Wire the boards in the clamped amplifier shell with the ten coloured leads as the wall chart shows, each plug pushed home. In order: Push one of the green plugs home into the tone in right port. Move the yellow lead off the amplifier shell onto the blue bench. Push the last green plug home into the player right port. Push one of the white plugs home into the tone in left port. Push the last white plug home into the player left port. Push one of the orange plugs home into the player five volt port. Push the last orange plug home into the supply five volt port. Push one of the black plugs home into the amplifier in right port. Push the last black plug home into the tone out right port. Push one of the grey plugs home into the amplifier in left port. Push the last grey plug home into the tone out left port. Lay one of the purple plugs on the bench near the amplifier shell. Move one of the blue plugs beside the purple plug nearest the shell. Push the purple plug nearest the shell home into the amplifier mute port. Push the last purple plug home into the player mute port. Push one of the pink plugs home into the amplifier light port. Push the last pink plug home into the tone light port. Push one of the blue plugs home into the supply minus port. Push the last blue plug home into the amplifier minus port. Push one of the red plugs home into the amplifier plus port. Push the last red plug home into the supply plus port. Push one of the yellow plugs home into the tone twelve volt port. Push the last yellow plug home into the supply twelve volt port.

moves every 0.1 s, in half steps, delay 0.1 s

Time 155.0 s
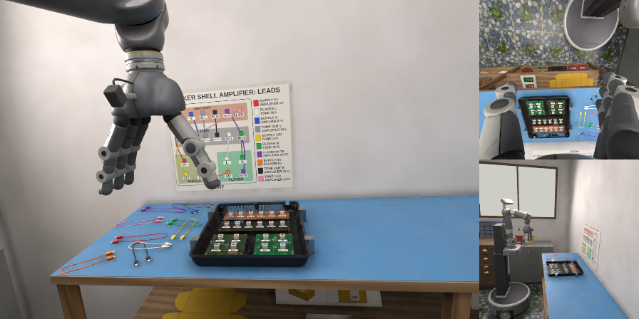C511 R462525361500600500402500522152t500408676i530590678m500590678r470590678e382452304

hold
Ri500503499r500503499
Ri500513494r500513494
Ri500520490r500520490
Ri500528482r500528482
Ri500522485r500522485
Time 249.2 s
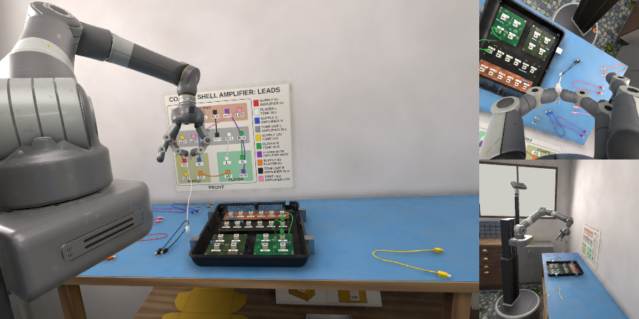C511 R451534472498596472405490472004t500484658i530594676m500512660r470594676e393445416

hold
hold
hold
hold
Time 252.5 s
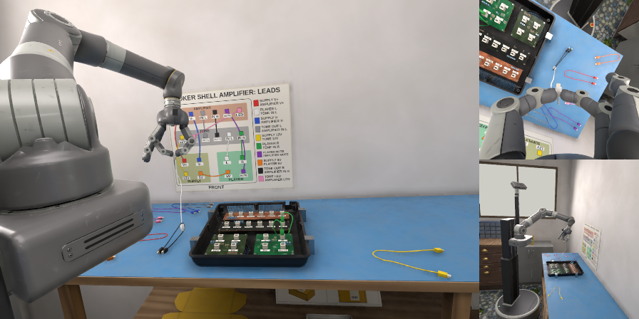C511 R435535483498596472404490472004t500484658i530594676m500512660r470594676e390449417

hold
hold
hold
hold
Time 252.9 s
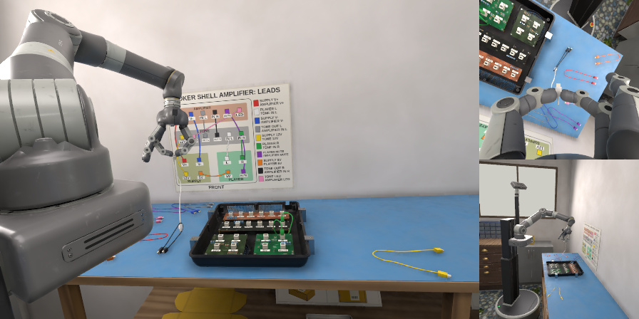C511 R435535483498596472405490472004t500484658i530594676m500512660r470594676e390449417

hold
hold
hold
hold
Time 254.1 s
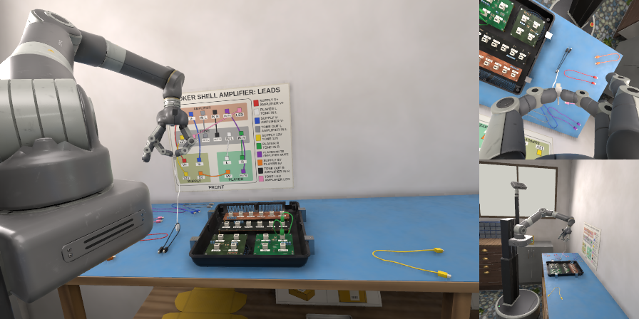C511 R435535483498596472405490472004t500484658i530594676m500512660r470594676e390449417

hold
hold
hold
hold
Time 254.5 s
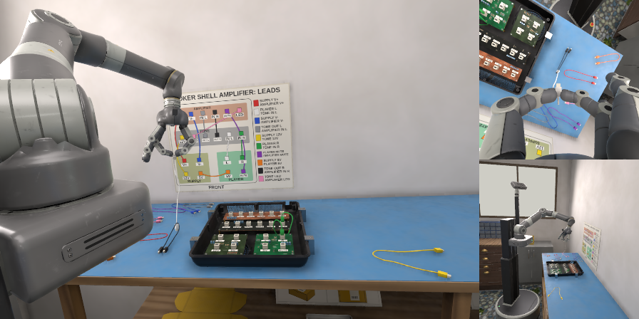C511 R435535483498596472405490472004t500484658i530594676m500512660r470594676e390449417

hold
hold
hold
R501500498500508500500
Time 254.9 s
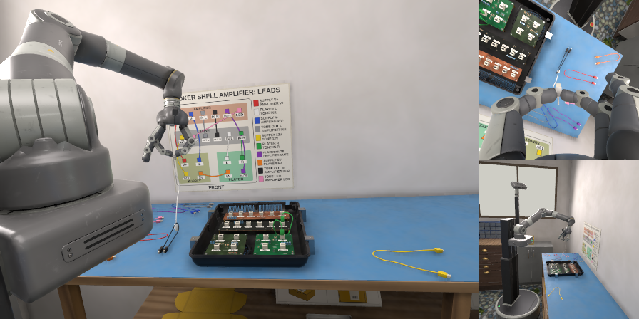C511 R435535483498596472405490472004t500484658i530594676m500512660r470594676e390449417

R503500497500516500500
R505498498499528502500
R504498495499540502500t500506496m500491495
R506500494497552501500
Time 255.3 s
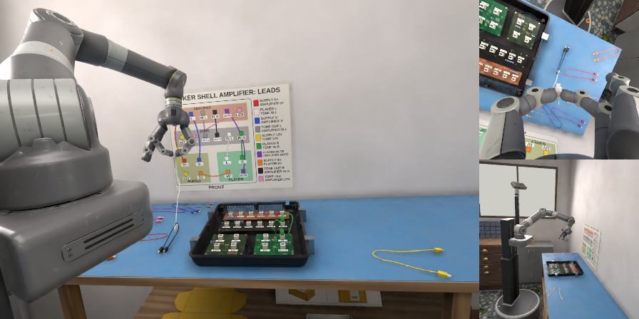C511 R435535482494596473402489484004t500484658i530594676m500512660r470594676e392448417

R507500492497562503500t500507496m500490494
R509498493497566503500t500508495m500488493
R509498493497566503500t500509495m500486492
R506498489499566504500t500510494m500485491e509484493
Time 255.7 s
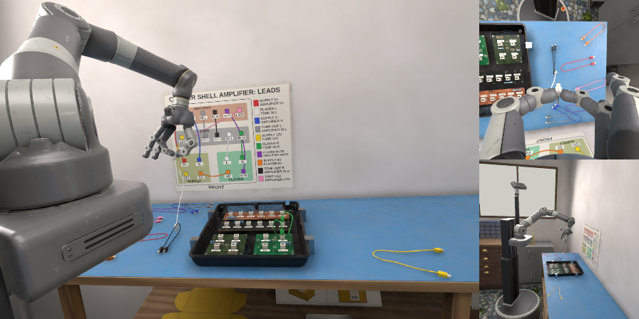C511 R437535481481595476405488530004t500484658i530594676m500512660r470594676e397445417

R504498489499566504500t500511493m500483489
R503498491497566503500
R503498491497566501500t500512493m500482489
R502498488497564501500
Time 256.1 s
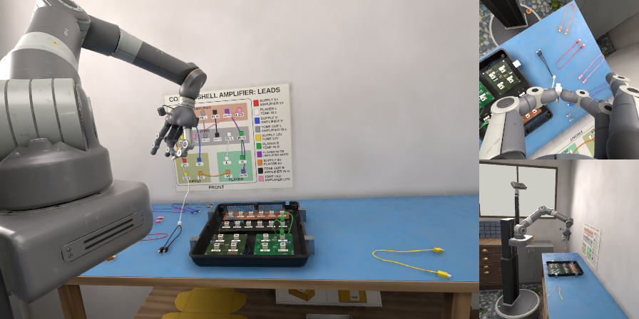C511 R437535479469594488433487573004t500484658i530594676m500512660r470594676e399441415

R498498489497564503500
R500498489497564501500e481482476
R500498489497562501500e473484474
R498498489497552501500
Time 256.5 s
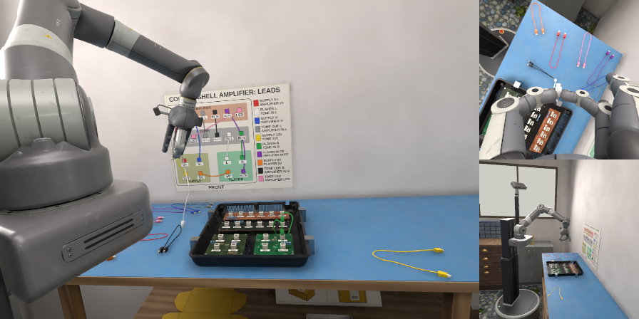C511 R437534477465594503477489597004t500485659i530594676m500512660r470594677e396436409

R499500491499542502500
R501500496500530500500
R501500498500520500500
R499500497
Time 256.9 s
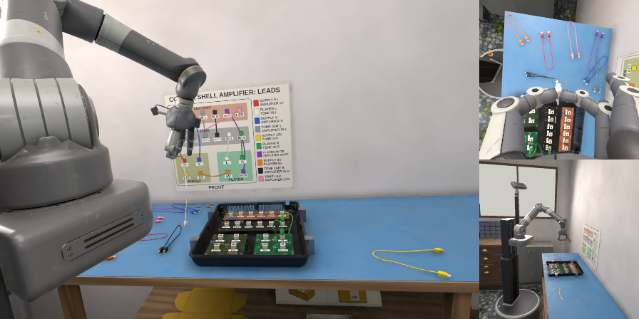C511 R437534476467593514511490599004t500485659i530594676m500512660r470594677e392433405

R501500498498502499500t500510494m500484491
Rt500509494m500486492r500499500
R500500500t500506496i500499500m500491495
hold
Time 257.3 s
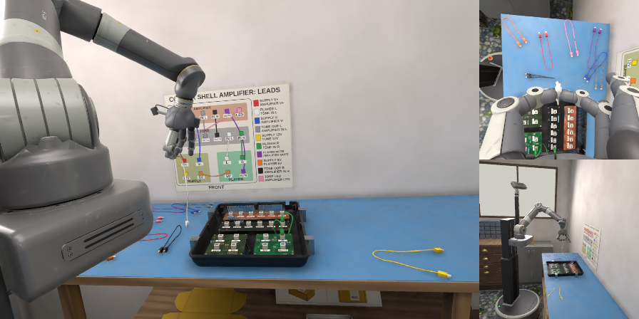C511 R437534476468594514516490598004t500484659i530594676m500512660r470594677e392432404

hold
Ri500501500r500501500
R500492500500498500500
R502478501501494498500
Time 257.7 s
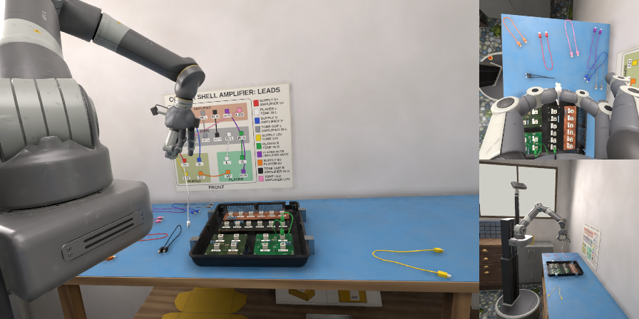C511 R437534476468594514516490598004t500484659i530593677m500512660r470593677e392432404

R506458500502490494500
R511438498501484492500e497484480
R518424496500480489500
R529416495501476485500
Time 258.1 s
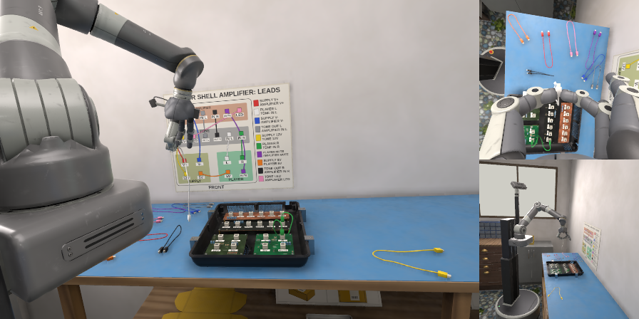C511 R439525475470595513507489599004t500484659i530594677m500512660r470594677e392430401

R544424494503474486500t500508496m500489494
R558442493502474488500t500509495m500487493
R573464492504474489500t500510494m500485491
R587482488505474487500t500511493m500484490
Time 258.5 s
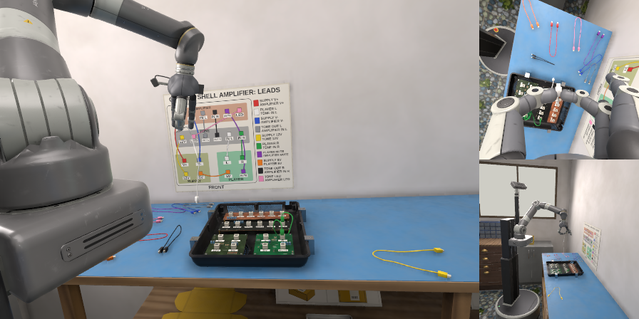C511 R446510474477597510490488599004t500485659i530594677m500512660r470594677e395425398

R601492485505472485500t500512493m500482489e528510529
R616498484507470486500e537514534
R629500482510466484500e547512536
R640500477512464483500e556512534
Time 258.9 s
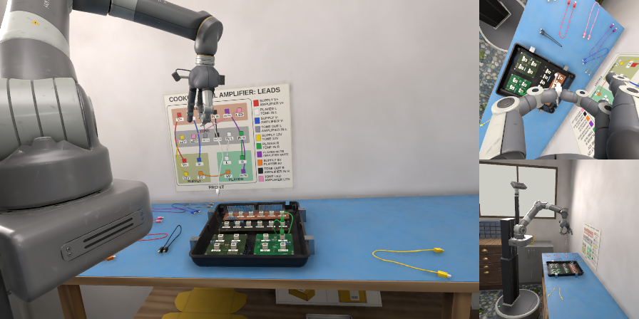C511 R470507471486598510464485592004t500485659i530594677m500512661r470594677e403427403

R647500475514462484500
R652500477515460482500
R652500477517460483500
R648502476518462485500e595520525
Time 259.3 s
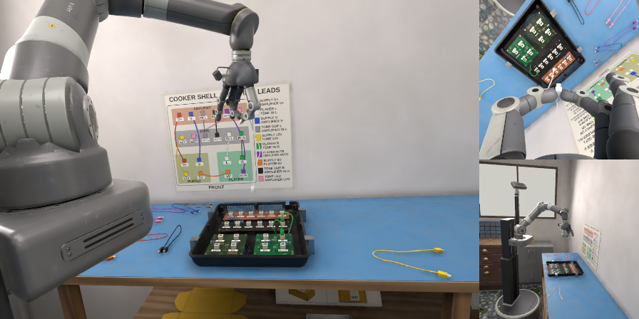C511 R503507466494598517437483576004t500485659i530594677m500512661r470594677e419429411

R640502477519464488500e600526522
R629502482519466490500e605522509
R623502482518468491500e611520497
R619504482517468493500e612524489
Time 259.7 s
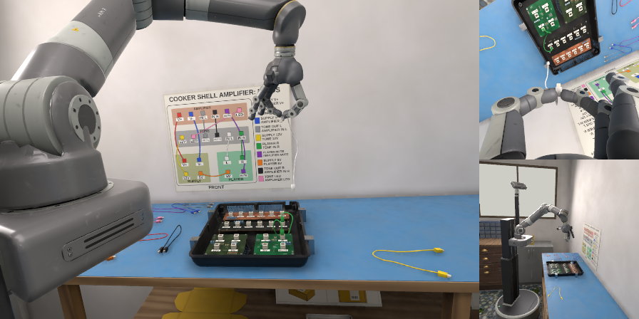C511 R534507462495596528416481552004t500485659i530594677m500512661r470594677e443434415

R612508482517470493500e612530482
R607516485517470493500e614536477
R603530485518470496500e618548472
R600546486520470497500
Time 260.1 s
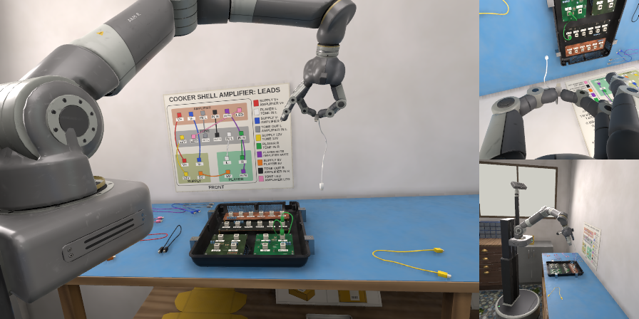C511 R560509458491592537406480527004t500485659i530594677m500512661r470594677e469441411

R591572488520468498500
R580590490520468498500
R564602493520472497500
R549610494518478496500
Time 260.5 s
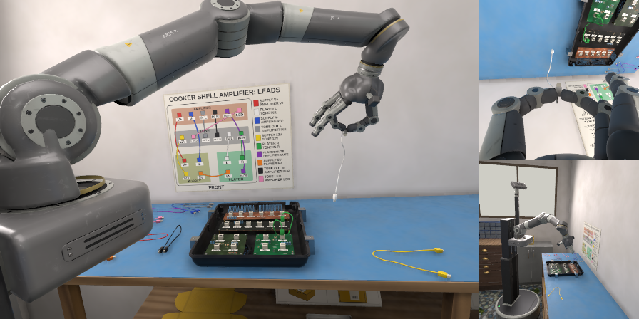C511 R580523455482587546402479500004t500485659i530594677m500512661r470594677e496458402

R530612500515488495500
R511610504510494495500
R491606507504496499500
R478606509501496504500
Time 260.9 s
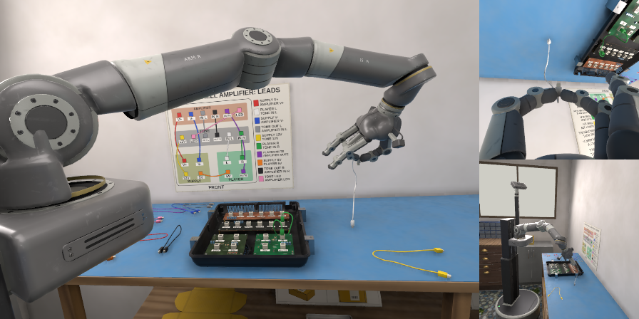C511 R587547454478583552403483485004t500485659i530594677m500512661r470594677e507475398

R468602512498496506500
R459600513t500509494m500487493r500499500e483542536
R454590516499500502500t500508495i500499500m500489494
R450580514t500506496m500491495
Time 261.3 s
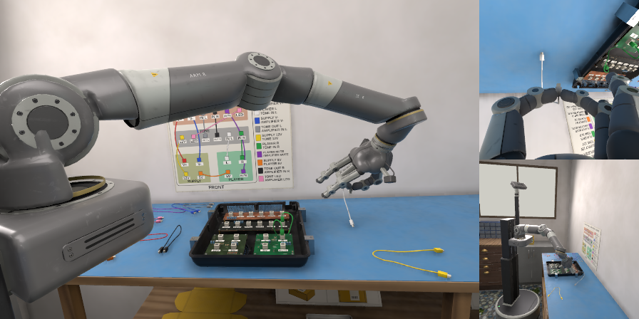C511 R581571456474582551404480483004t500485659i530594677m500512661r470594677e506486402

R449558514m500490495
R444536514i500501500m500491495r500501500
R436508518m500490495
R430488518m500491495
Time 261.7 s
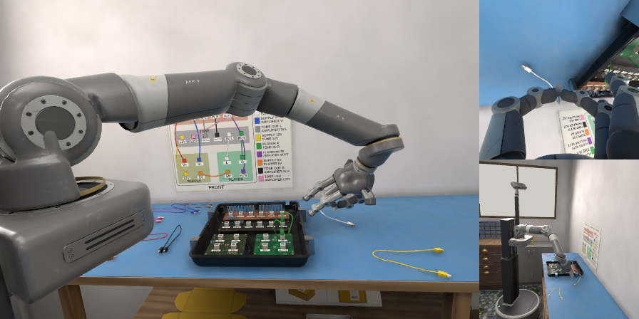C511 R569584459473582551404479483004t500485659i530594677m500512661r470593677e498487411

R425476520m500490495
R422474522t500507495m500488493e432456542
R420480523t500509494m500487492
R417486524t500507495m500488493
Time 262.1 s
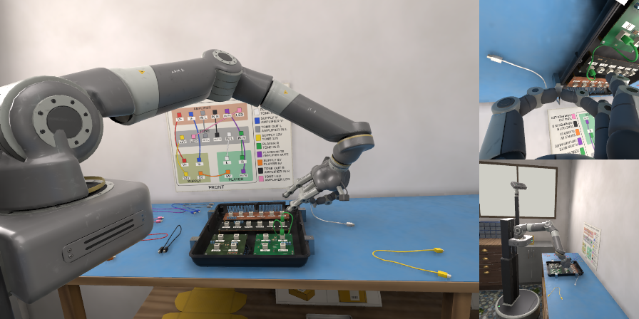C511 R553580464474582551404480483004t500485659i530594677m500512661r470594677e484477421

R416492521t500506496i500499500m500490495r500499500
R418500522m500491495
R420510523
R427520521i500501500r500501500e443496522
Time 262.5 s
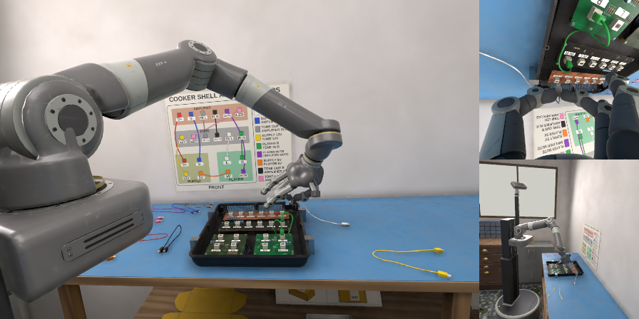C511 R534579469474582551404480483004t500485659i530593677m500512661r470593677e469469427

R439532517
R453540513
R468540508
R480536503
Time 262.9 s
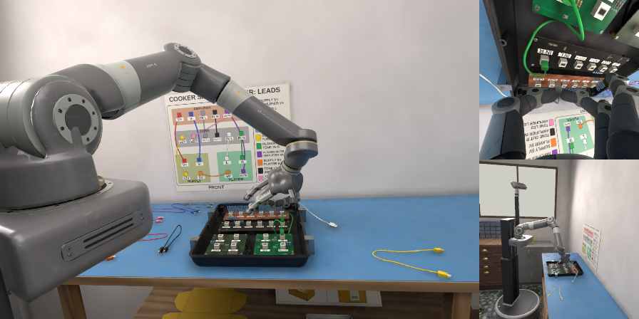C511 R520585473474582551404480483004t500485659i530595677m500512661r470595677e459470431

R490528503
R497518501
R501510498
hold
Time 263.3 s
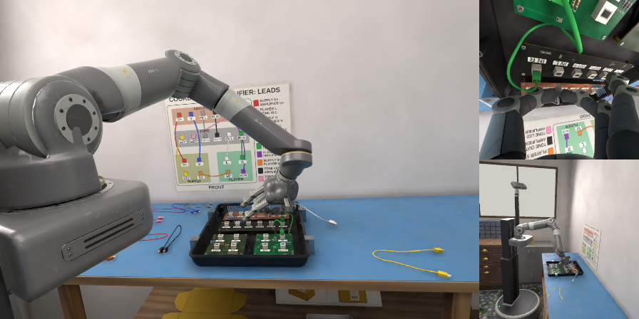C511 R518592473473582551404479483004t500485659i530595677m500512661r470594677e459473432

R500500500
hold
hold
hold
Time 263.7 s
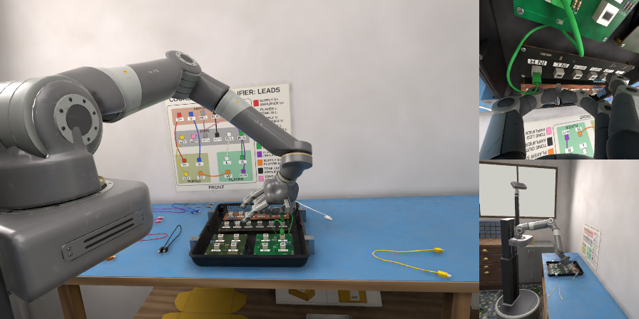C511 R518592473473582551404479483004t500485659i530595677m500512661r470594677e459474432

hold
R500508500
R499514502
R499516502
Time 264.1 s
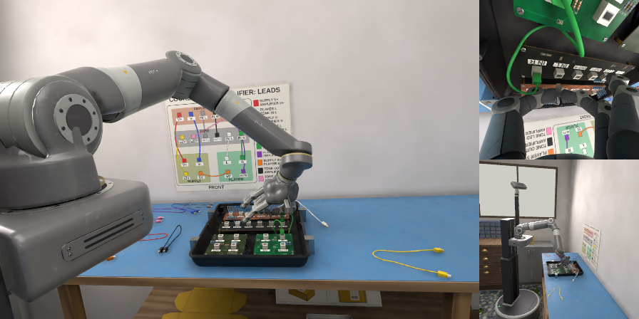C511 R518593473473582551404479483004t500485659i530595677m500512661r470594677e459474432

R501512498499498497500
R500504494493492495500
R500498494486486493500
R500494494482482490500
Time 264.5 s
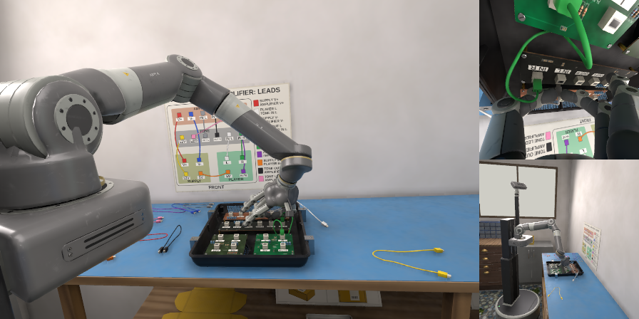C511 R518595473473584548404480481004t500485659i530595677m500512661r470594677e459476433

R500494494483482488500m500490494e468512512
R500494494483482488500t500508495m500488493
R500496494483480488500t500509495m500486492
R500498494486480486500t500508495m500488493
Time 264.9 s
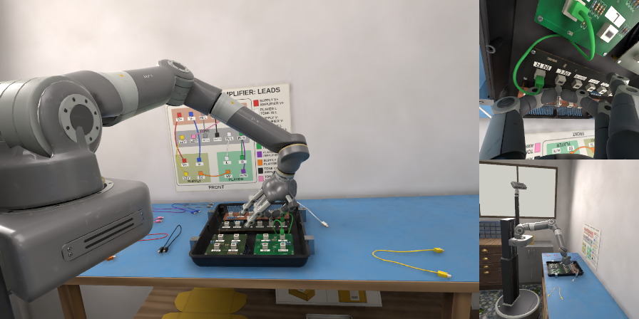C511 R518594471475591533406485469004t500485659i530595677m500512661r470594677e453478435

R503498492488482487500t500509495m500486492
R501498496493490491500t500510494m500485491
Rt500509495m500486492
R501500498498500499500t500508495i500499500m500488493r500499500
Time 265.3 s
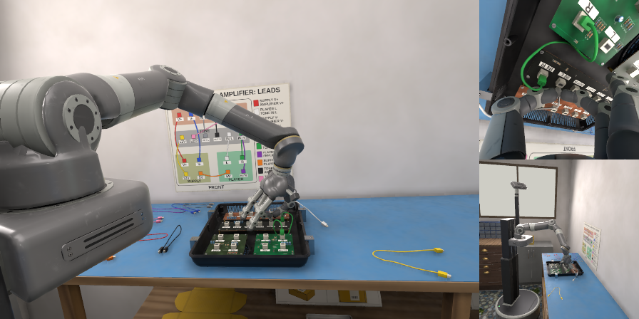C511 R518594470480595522409490459004t500485659i530595677m500512661r470594677e447480437

R501500498t500506497m500491495
hold
hold
R499494502502500501500r500501500
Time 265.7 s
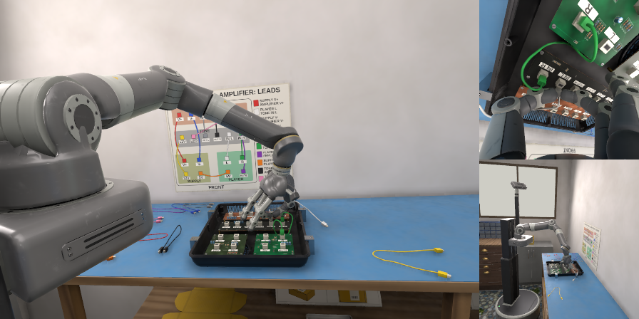C511 R518594469480596521409490459004t500485659i530593677m500512661r470593677e447480437

R499488502504504501500
R500482500503520499500
R499480497501536498500
R495484496501544496500t500506496i500501499m500490494e461480501
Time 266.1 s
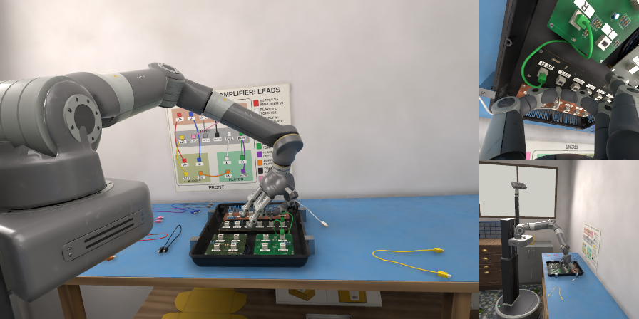C511 R518592470482595524407491465004t500485659i530593677m500512661r470594677e446478437

R494496492501546496500t500507495m500488493e454490503
R495502485499546496500t500509495m500486492r500500499
R493504483499542496500t500510494i500501500m500485491
R494502487499526497500m500483490
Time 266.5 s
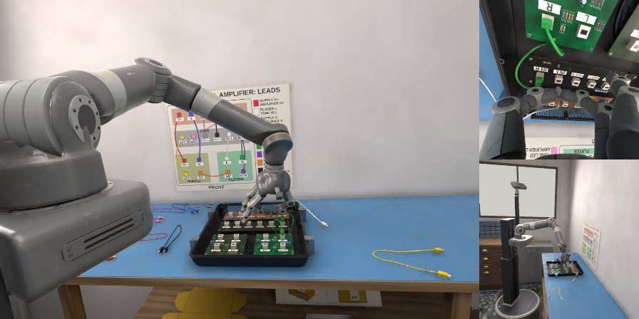C511 R518590468494596529400494499004t500485659i530594676m500512661r470594677e437475437

Rt500512493m500482489r500501500
R502500501500500500500t500510493i500499500m500484490
Rt500507496i500498501m500489494r500499501
Rt500506496m500491495
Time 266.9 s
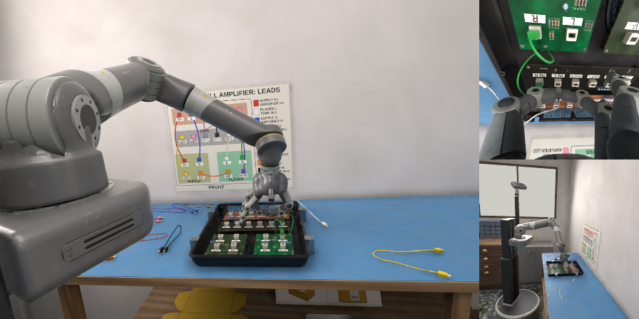C511 R517590466498596529401495511004t500485659i530595676m500512661r470595676e434474437

Rr500499500
Ri500501500
R500504500
R501508503
